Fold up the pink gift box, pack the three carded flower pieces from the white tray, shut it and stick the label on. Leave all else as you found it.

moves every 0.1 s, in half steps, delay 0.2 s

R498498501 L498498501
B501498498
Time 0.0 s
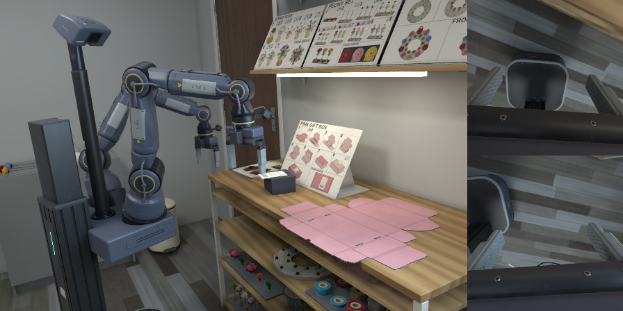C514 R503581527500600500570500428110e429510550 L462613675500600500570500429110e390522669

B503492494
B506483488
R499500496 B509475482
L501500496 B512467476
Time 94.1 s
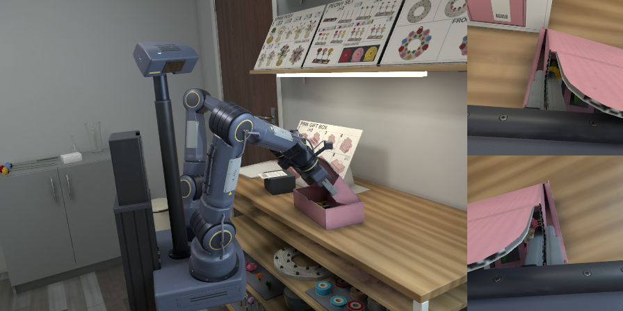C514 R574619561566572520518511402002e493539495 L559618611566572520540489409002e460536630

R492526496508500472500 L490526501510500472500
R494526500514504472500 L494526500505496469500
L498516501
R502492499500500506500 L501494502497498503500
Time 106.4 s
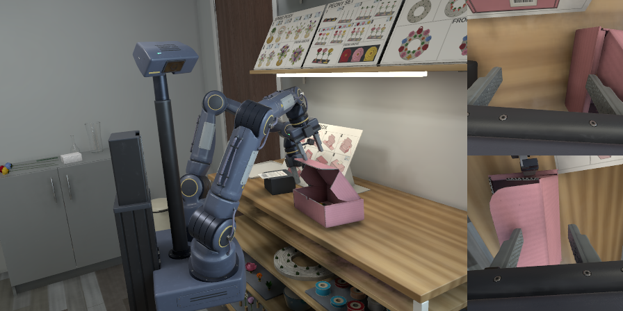C514 R566596599533594511589466529058e511543523 L562630632524596487528480406110e477541635

R493552498
R497552499
R503552501
R508552504
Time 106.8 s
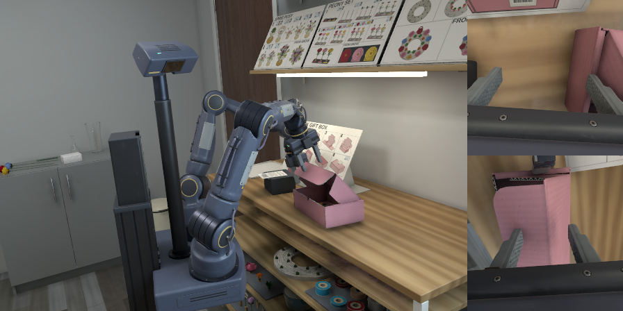C514 R564606598533594510589466529059e511543522 L562630632524596487528480406110e477541635

R510548505
R508530504
R505512503
hold
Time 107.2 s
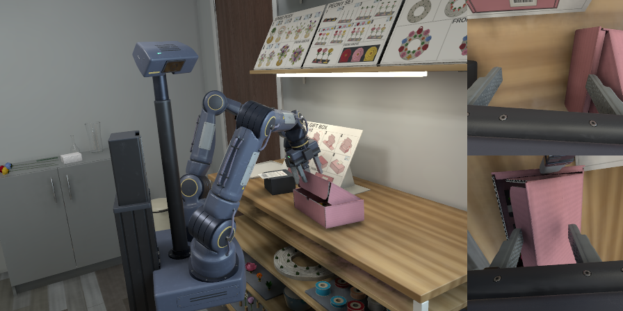C514 R565615599532594510589466530059e513544524 L562630632524596487529480406110e477541634

hold
R508508504502504499505
R508518506502506499500
R501528502
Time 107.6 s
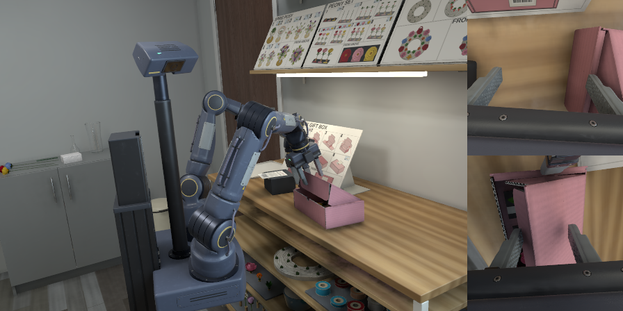C514 R565616599532594510590466529059e513544524 L562630632524596487529480406110e477541634

R487534498
R472528492
R458526488
R459536490
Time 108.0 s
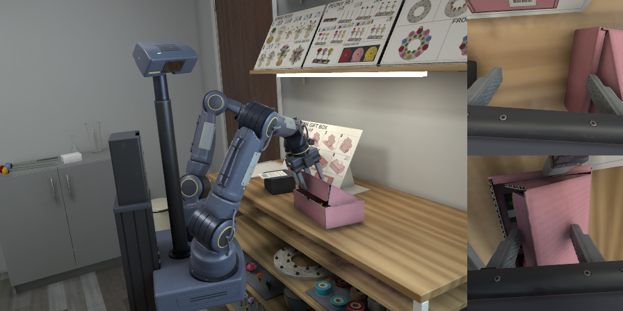C514 R563621598533594510590465527065e513544524 L562630632524596487528480406110e477541635

R470546493 L494516508
R484540495 L494498508
R491526497 L494480508
L496478506
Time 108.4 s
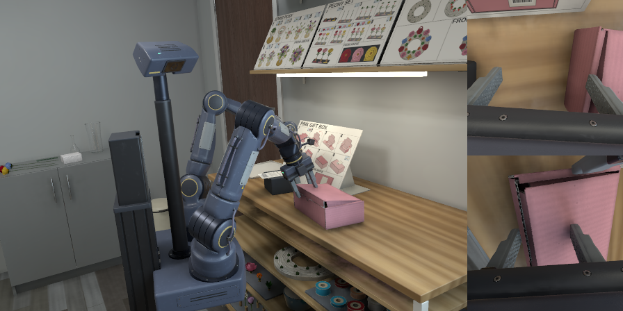C514 R557629597533594510590465527064e511543524 L561630632522597488529482406110e477541634

R496502499
hold
hold
hold
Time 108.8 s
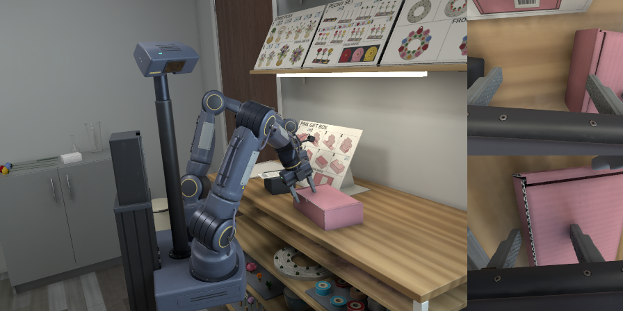C514 R557631597533594510590465527064e511543524 L561627633521597492529485405110e476540633

hold
hold
L499500498
hold
L499500498
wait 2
R500468500500500500460 L488472502495498497460
R505434496498500501460 L475446508489496493460
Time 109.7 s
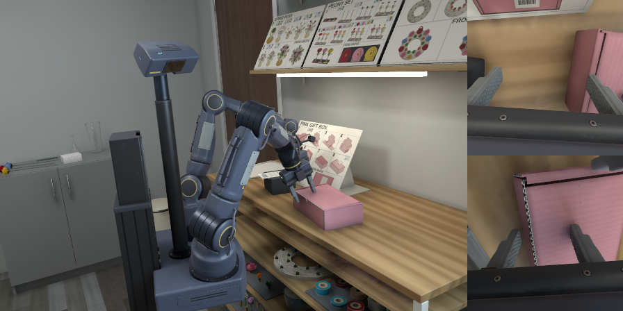C514 R557631597533594510590466527064e511543524 L561627633521597492529486405110e476540633

R528412489499500503460 L444440521473488482460
R556414477497500505500 L413448531456482470500
R585442465497500511460 L399452538448480464460
R604472459495500516460 L396456541446480463460
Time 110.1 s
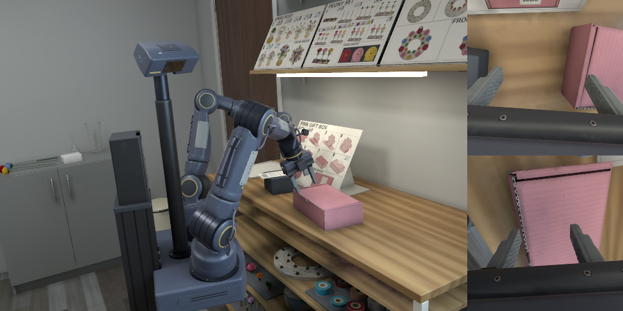C514 R563615594531595509591468527047e511543520 L550616637535591476533464413087e456539641

R601494460495500516468 L402474547444480464460
R574500469497500509500 L411494550441478462469
R539500483499500504500 L425516552444480464500
L438534554446480465500
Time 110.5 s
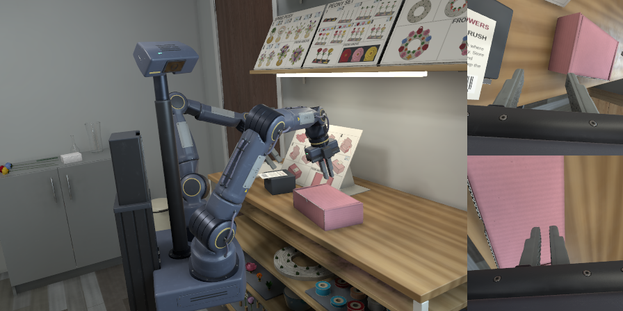C514 R583611587520598506594479528000e521549522 L529611647562561451529424442033e431541642

L452542554452482469500
R499500498499500498500 L464542552462484473500e700518552
L466546551464484474500e684558585
L467546547465486476500e623582605
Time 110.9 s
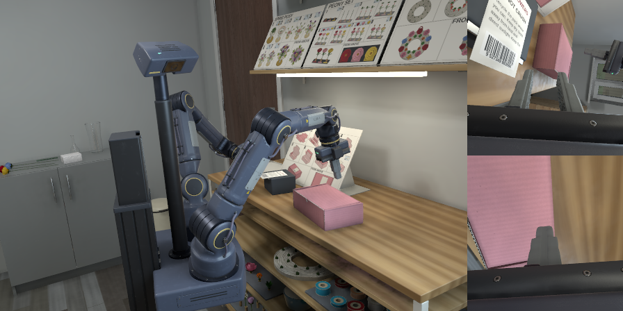C514 R585611586520598506594479528000e522549523 L518619659580525445514404476031e459541646

L468542542467488477500e567588608
L477528526478492484500e523562575
hold
L499500498497500499500
